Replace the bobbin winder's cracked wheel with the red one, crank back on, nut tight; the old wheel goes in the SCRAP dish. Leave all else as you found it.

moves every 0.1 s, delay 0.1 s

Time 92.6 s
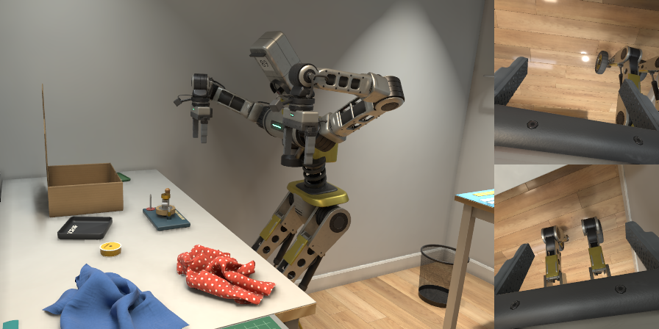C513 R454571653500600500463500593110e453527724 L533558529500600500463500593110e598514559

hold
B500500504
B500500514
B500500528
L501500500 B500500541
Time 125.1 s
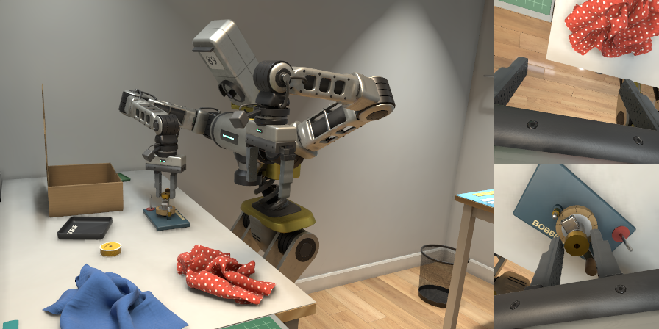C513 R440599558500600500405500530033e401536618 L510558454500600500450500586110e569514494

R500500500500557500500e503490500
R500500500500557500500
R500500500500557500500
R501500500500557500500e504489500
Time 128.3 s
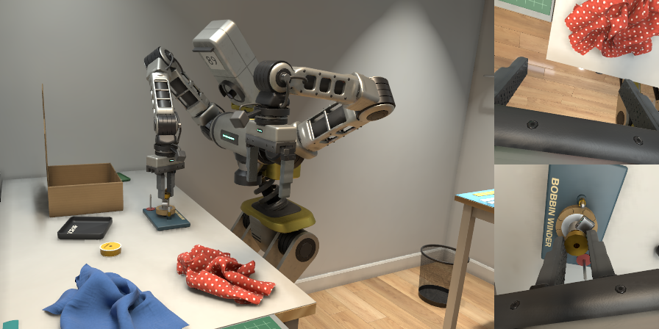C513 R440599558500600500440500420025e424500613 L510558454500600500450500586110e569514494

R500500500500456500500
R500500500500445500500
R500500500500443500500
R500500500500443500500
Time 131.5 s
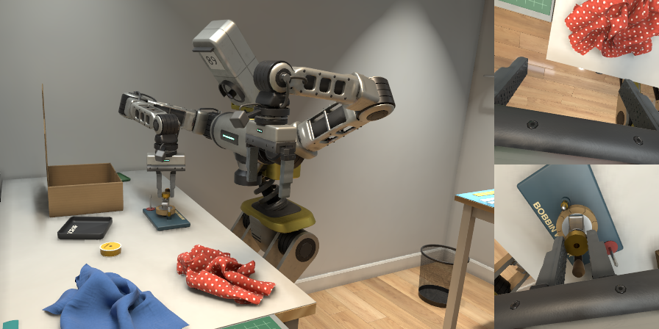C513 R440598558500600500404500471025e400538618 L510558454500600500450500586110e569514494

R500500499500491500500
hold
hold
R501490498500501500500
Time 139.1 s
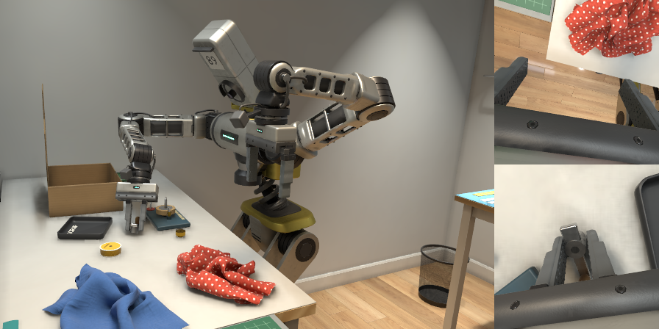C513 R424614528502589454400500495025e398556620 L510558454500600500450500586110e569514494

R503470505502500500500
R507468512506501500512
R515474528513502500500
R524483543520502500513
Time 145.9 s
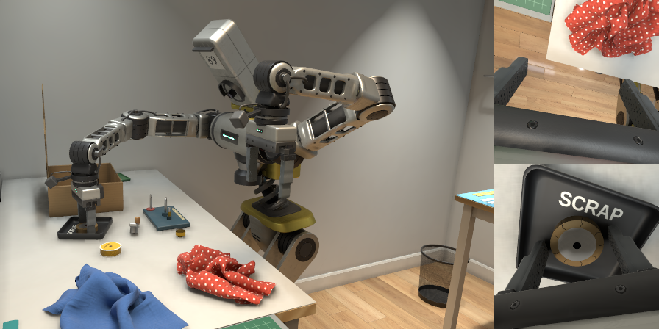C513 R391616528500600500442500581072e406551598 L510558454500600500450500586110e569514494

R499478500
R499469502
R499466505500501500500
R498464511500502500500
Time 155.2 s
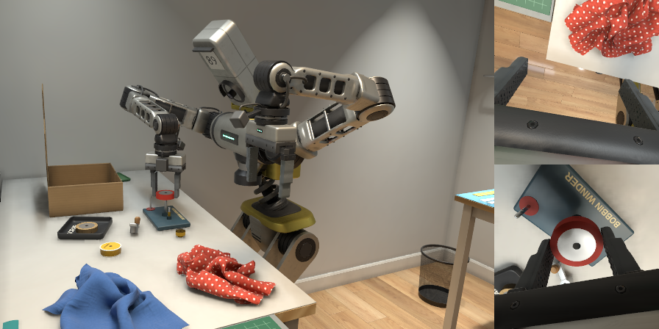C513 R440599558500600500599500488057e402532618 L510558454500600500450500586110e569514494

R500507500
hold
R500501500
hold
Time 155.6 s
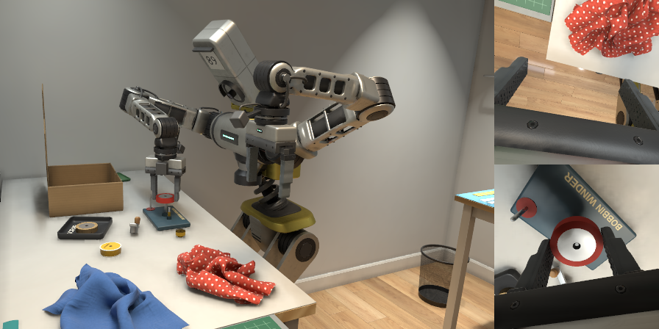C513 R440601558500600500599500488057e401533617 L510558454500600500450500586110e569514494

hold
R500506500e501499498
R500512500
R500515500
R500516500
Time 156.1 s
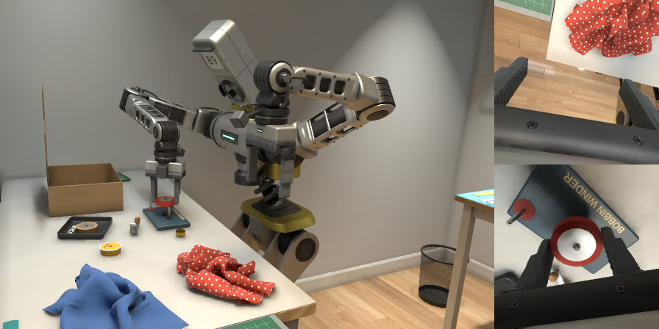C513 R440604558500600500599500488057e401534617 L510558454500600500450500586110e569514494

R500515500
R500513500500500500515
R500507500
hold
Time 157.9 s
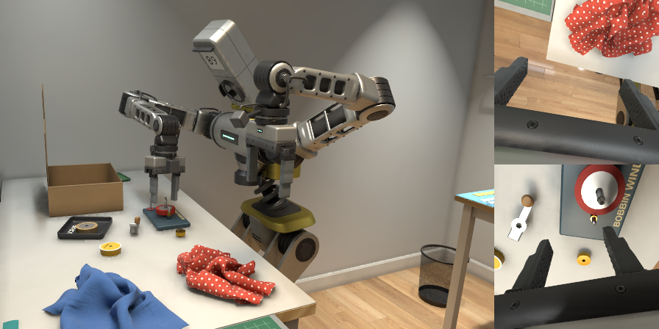C513 R441598545500599486567510573061e402536613 L510558454500600500450500586110e569514494

R495503485493456508497
R493503486493456509500
R491503487493456510497
R489504487493457511500e498504504
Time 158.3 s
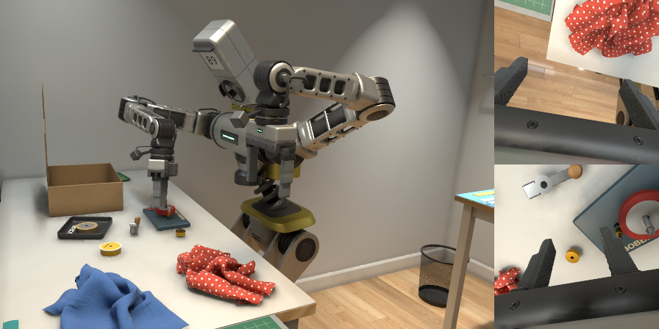C513 R439600538501597476499524597051e401541612 L510558454500600500450500586110e569514494

R488503488493457512497
R487503490493457514500
R486503490493457515496
R485503490493458516500
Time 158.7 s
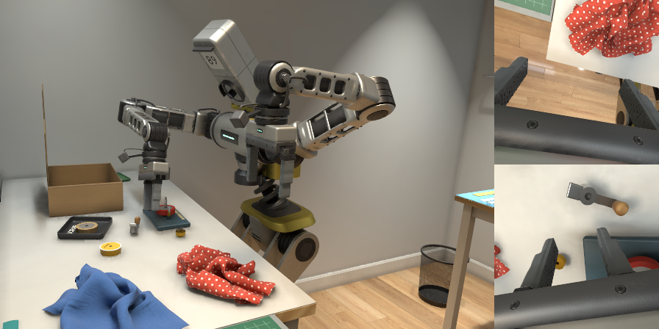C513 R434601533501595467444528578048e400543615 L510558454500600500450500586110e569514494

R485503491493459516497
R484503492494460517500
R485503493494462517500
R488502494495470514500
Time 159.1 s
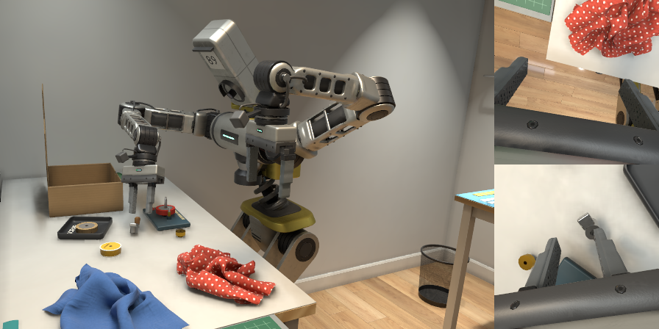C513 R427602529502591458403512521041e399546618 L510558454500600500450500586110e569514494

R491501496496479510500
R495500498498489505500
hold
hold
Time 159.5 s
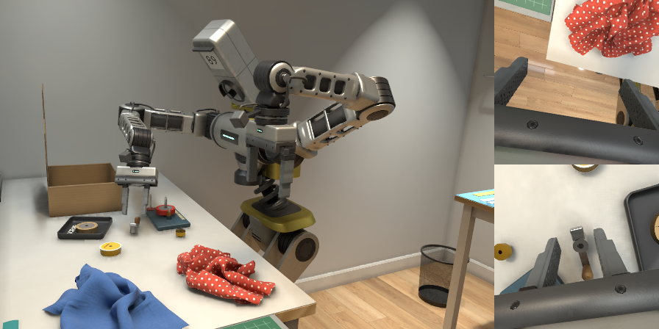C513 R424603528503589454400500495041e398547620 L510558454500600500450500586110e569514494

hold
R500507500500500501500
R500514500
R500520501500499500500
R500521501
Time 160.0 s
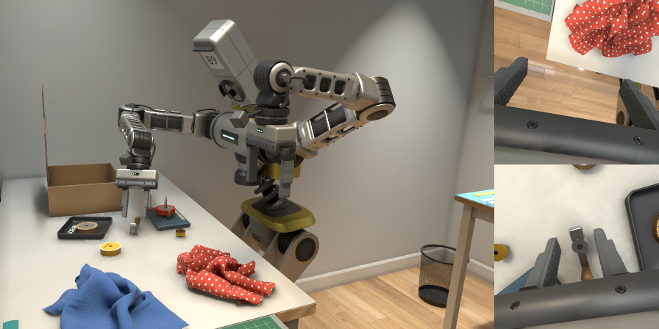C513 R424606528502589454400500495041e398549620 L510558454500600500450500586110e569514494

R499519501500499500500
R500515500
R500509500
hold
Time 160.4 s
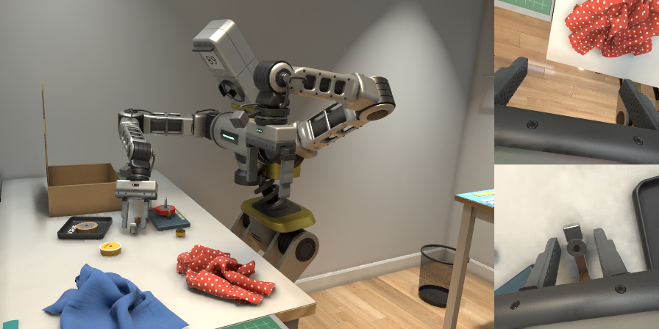C513 R424614528503589454400500493041e398553620 L510558454500600500450500586110e569514494

hold
R500499500500500500460
hold
hold
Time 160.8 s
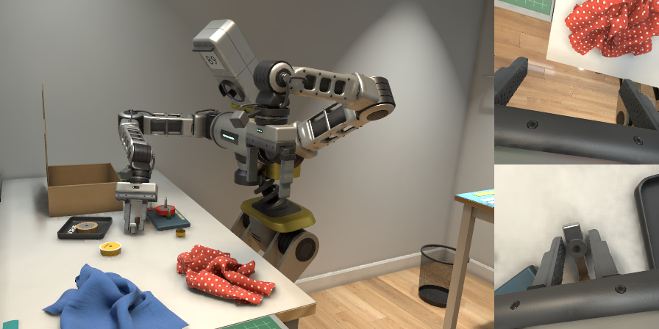C513 R424614528503589454400500493021e398553620 L510558454500600500450500586110e569514494

hold
R500500500
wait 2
R500492500e500490501
R501482502501500500500e500485502
R506474510505500501500
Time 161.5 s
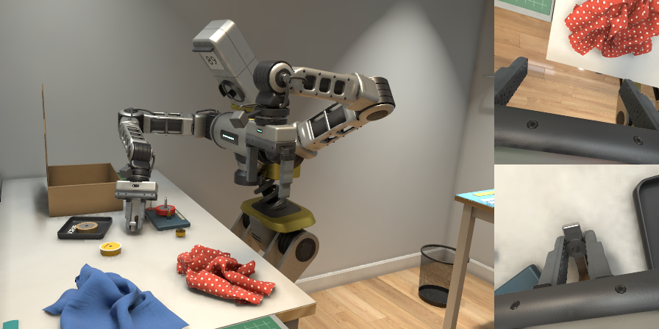C513 R424613528503589454400500493021e398552620 L510558454500600500450500586110e569514494

R511472520509500501500
R516473529513500500500
R520475536517500500500
R522477539518501501500
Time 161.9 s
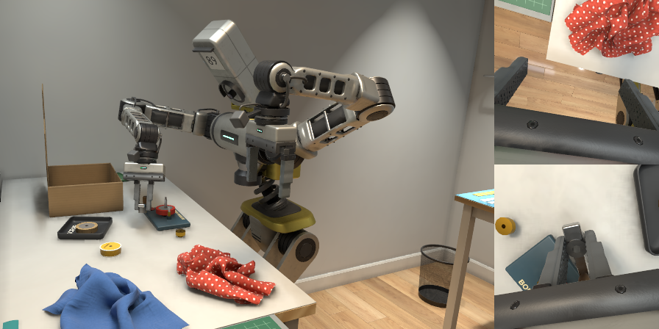C513 R429601537502595468400500494021e398543621 L510558454500600500450500586110e569514494

R522478539518501501500
R521482538518501500500
R519488534517500500500
R512500522511500500500
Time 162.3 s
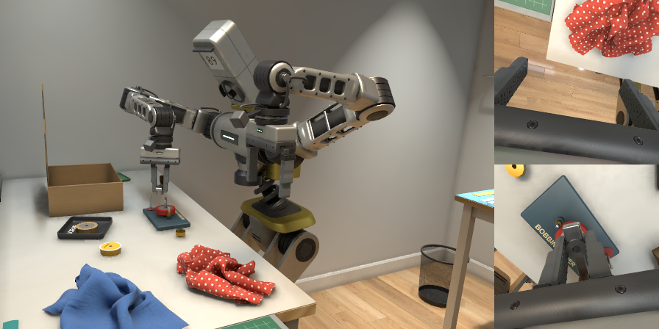C513 R438592554500600493400500495021e401533620 L510558454500600500450500586110e569514494

R505510509
R501510502
hold
hold
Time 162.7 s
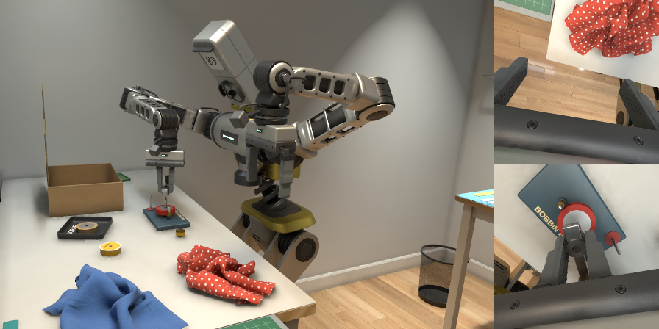C513 R440595558500600500400500495021e401533619 L510558454500600500450500586110e569514494

hold
R500502500
R500506500
R500508501e500501499
R500507501e501499498
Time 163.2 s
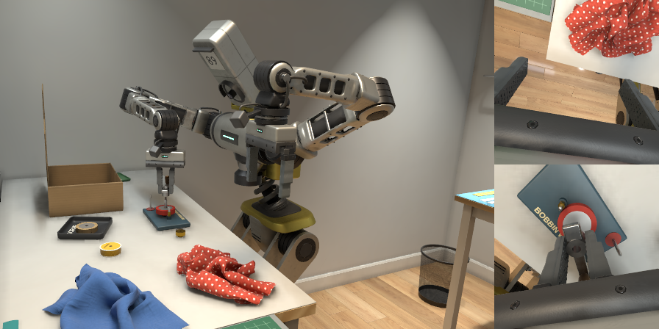C513 R440595558500600500400500495021e401534618 L510558454500600500450500586110e569514494

R500506500
R500506500
R500504500
hold
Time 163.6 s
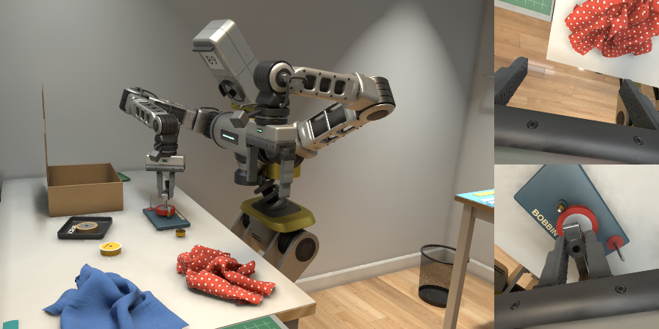C513 R440599558500600500400500495021e401534618 L510558454500600500450500586110e569514494

R500500500
hold
R500501500
R500506500
R500511500
R500513500
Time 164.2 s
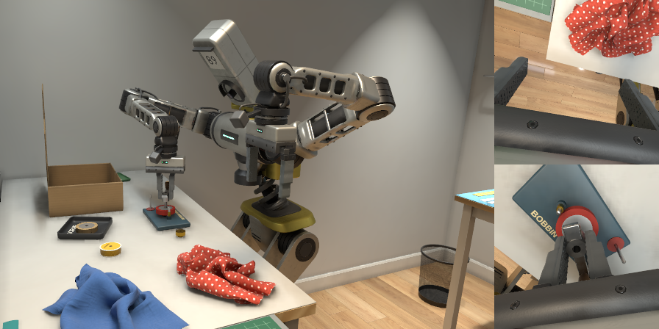C513 R440600558500600500400500495021e401535618 L510558454500600500450500586110e569514494

R500512500500500500519
R500508500
hold
hold
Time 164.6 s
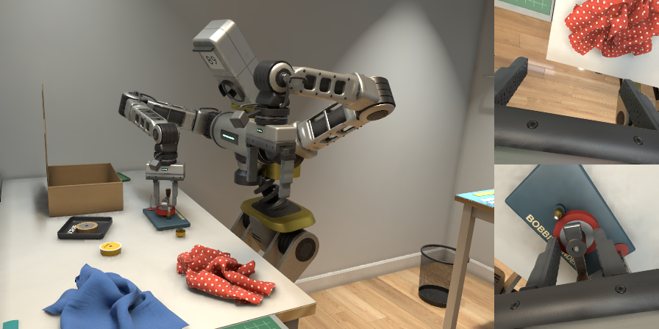C513 R440605558501600500400501495040e400537617 L510558454500600500450500586110e569514494

R500500500
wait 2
R500491500
R501482500
R502474497
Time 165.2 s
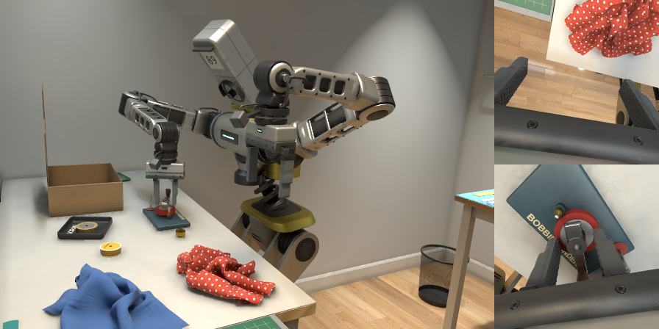C513 R440603558500600500400500495040e400537617 L510558454500600500450500586110e569514494

R504473491500498500500
R511485479500496500500
R517501468500494500500
R520514461500492500500e517505456
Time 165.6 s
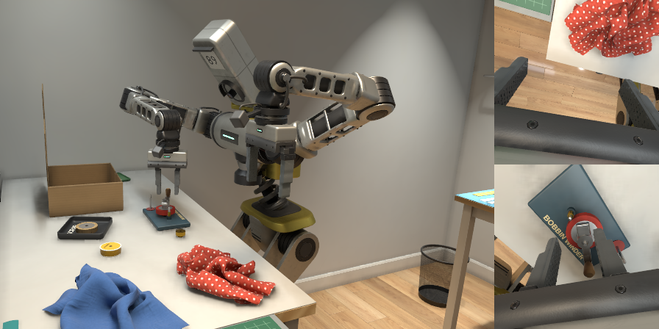C513 R443595552500600500400500491040e403533614 L510558454500600500450500586110e569514494

R521520460500492500500
R521522461500492500500
R519521463500493500500
R515517471499495500500
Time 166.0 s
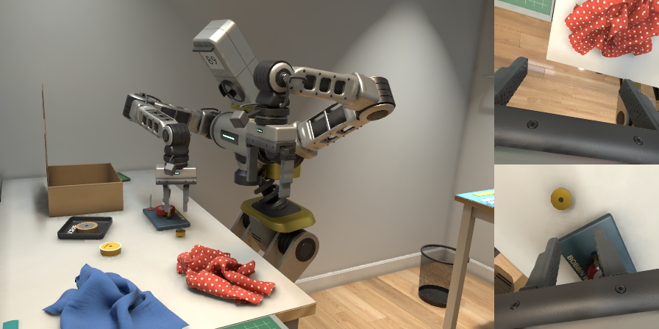C513 R452603535501600501402501479040e410537595 L510558454500600500450500586110e569514494

R510512481499496500500
R504506491
R501502497
hold
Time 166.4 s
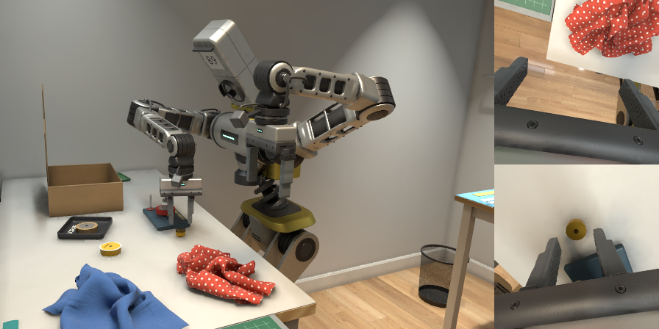C513 R456607528500600500403500475040e416541587 L510558454500600500450500586110e569514494

hold
R500509500
R500517500
R500521500
R500519500
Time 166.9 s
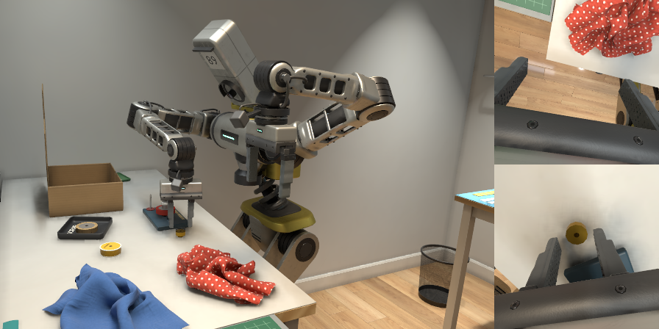C513 R456610528501600500403501475040e416543586 L510558454500600500450500586110e569514494

R500512500
hold
hold
R500500500500500500460
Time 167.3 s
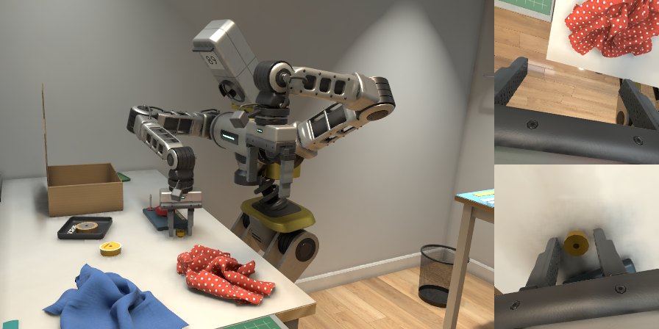C513 R456616528500600500403500475040e416546586 L510558454500600500450500586110e569514494

hold
hold
hold
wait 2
R500490501
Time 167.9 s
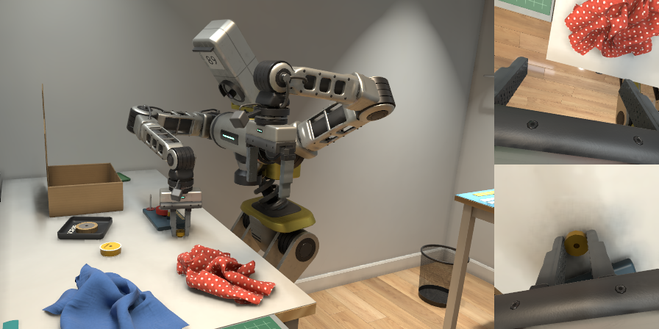C513 R456616528500600500403500475025e416546586 L510558454500600500450500586110e569514494

R499480502
R496471507
R493468514500499500500
R487470525500498500500
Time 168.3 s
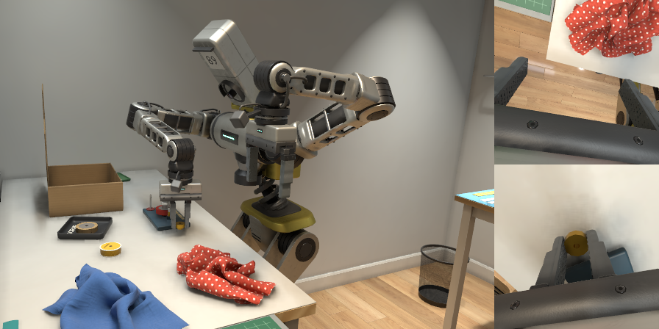C513 R455609529500600500403500475025e415542588 L510558454500600500450500586110e569514494

R482474535500497500500e481482535
R479476540500496500500e481483540
R478479541501496500500
R478483541501496500500
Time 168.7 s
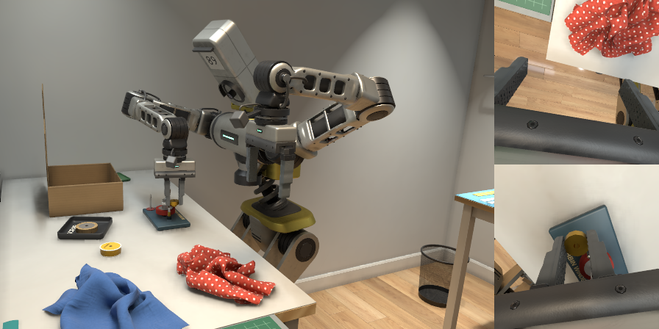C513 R449598540500600499404500471025e407534602 L510558454500600500450500586110e569514494

R480489538501497500500
R487501524
R495511510501499500500
R499511502
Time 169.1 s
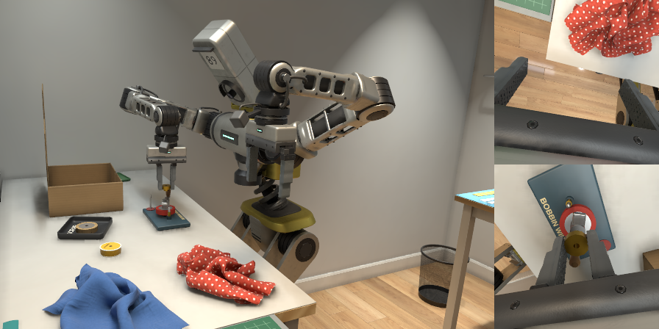C513 R440593557500600499406500467025e401533618 L510558455500600500450500586110e569514494

hold
hold
hold
R500503500
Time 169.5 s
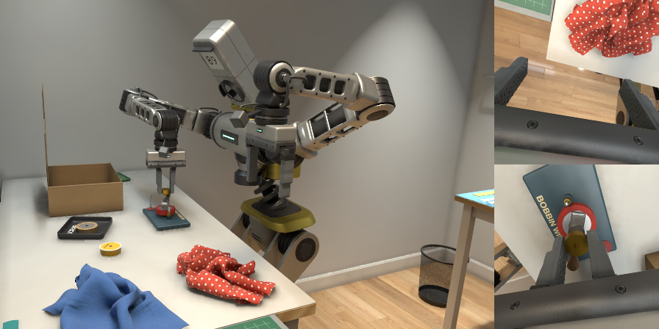C513 R440595558500600500406500466025e401535618 L510558454500600500450500586110e569514494

R500507500
R500509500
R500507500
R500504500
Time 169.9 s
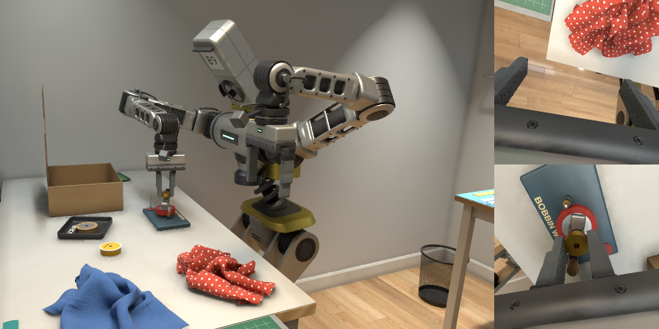C513 R440598558500600500406500466025e401536618 L510558454500600500450500586110e569514494

hold
hold
R500501500500524500500e501494501
R500501500500548500500
R500501500500557500500
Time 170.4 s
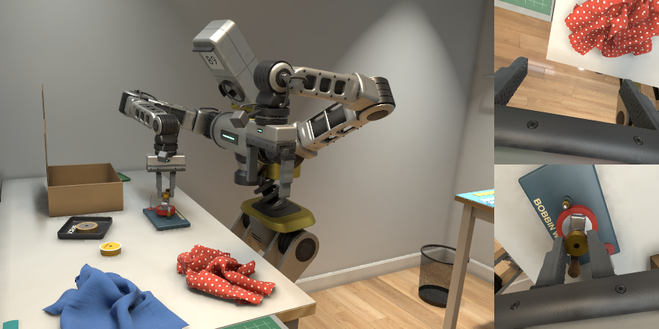C513 R440599558500600500405500469025e401535618 L510558454500600500450500586110e569514494

R500501500500558500500e503490500
R500501500500558501500
R500501500500558501500
R500501500500558500500e504489500
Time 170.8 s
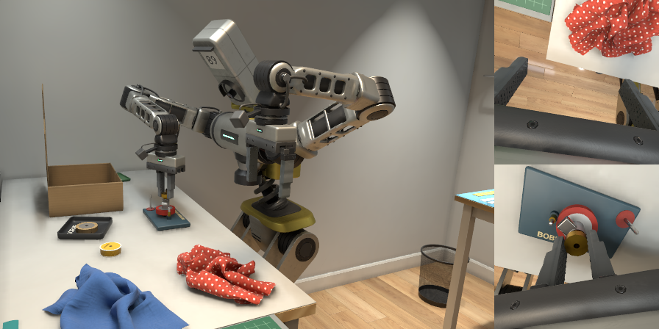C513 R440599558500600500419500559025e402531618 L510558454500600500450500586110e569514494

R500501500500558501500
R500501500500558501500
R500501500500558500500e505488500
R500501500500558500500
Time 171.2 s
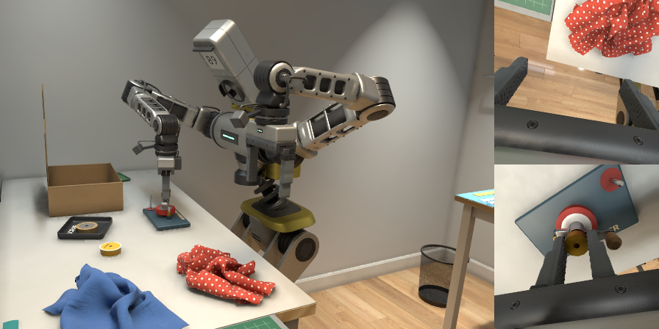C513 R440599558500600500492500600025e403527618 L510558454500600500450500586110e569514494

R500501500500558500500
R500501500500558500500e507487498
R500501500500558500500
R500501500500558500500
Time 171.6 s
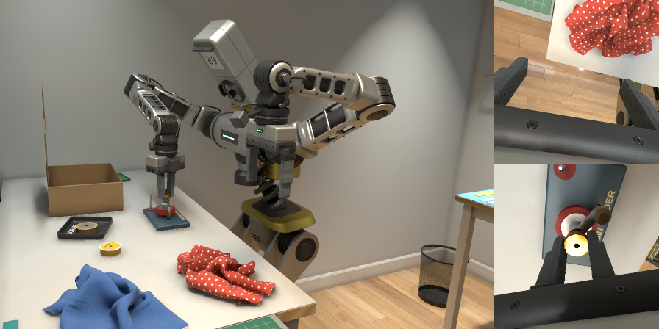C513 R440599558500600500570500572025e406521617 L510558454500600500450500586110e569514494

R500501500500558500500e510484498
R500501500500558500500
R500501500500558500500
R500501500500558500500
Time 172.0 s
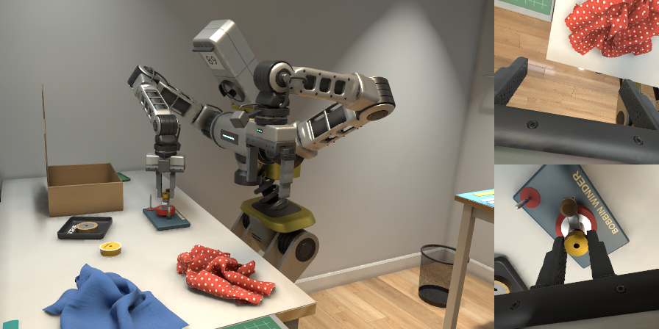C513 R440599558500600500600500494025e410515617 L510558454500600500450500586110e569514494

R500501500500558500500e515482495
R500501500500558500500
R500501500500558500500
R500501500500558500500
